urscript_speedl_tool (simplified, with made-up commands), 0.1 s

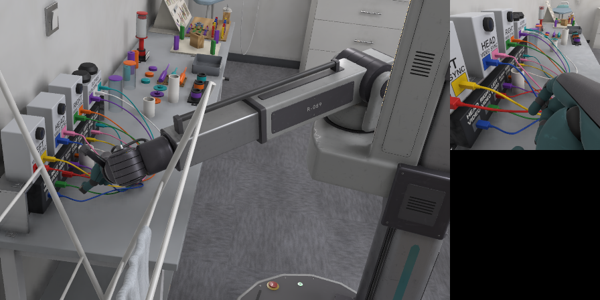R -270 718 1094, -62 77 15, 15 -8 99, 23, tips 16 18 106, 16 76 106, 6 36 87, -9 32 78, -18 32 71. Base. Camera 874, 5 48 88, 99 -10 0

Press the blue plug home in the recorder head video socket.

speedl(in_tool([0.000, 0.000, 0.000, 0.00, 0.00, 0.00]), a=5)
rq_move(222)
set_thumb([0.000, 0.000, 0.000])
set_index([0.000, 0.000, 0.000])
set_middle([0.000, 0.000, 0.000])
set_ring([0.000, 0.000, 0.000])
set_little([0.000, 0.000, 0.000])
set_base([0.000, 0.000, 0.00])
